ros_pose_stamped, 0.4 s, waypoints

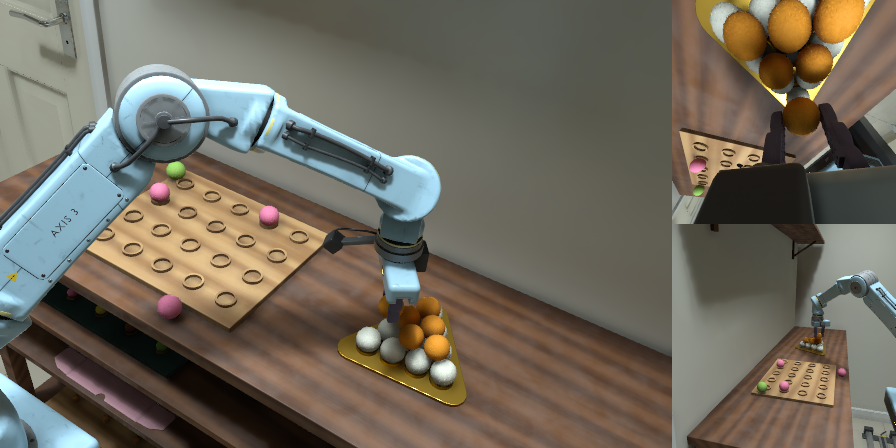R 535 -356 102, 1 0 -100, -81 -58 0, 35. Base. Camera -147 -617 758, 71 38 -59, 52 -85 8
pose: {position: {x: 0.5354, y: -0.3565, z: 0.1020}, orientation: {x: -0.890, y: 0.456, z: -0.004, w: 0.001}}
gripper: {position: 0.0351}
base: {forward: 0.0000, left: 0.0000, turn_left: 0.000}

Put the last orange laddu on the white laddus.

pose: {position: {x: 0.5342, y: -0.3543, z: 0.0729}, orientation: {x: -0.890, y: 0.456, z: -0.004, w: 0.001}}
gripper: {position: 0.0318}
base: {forward: 0.0000, left: -0.0006, turn_left: 0.000}
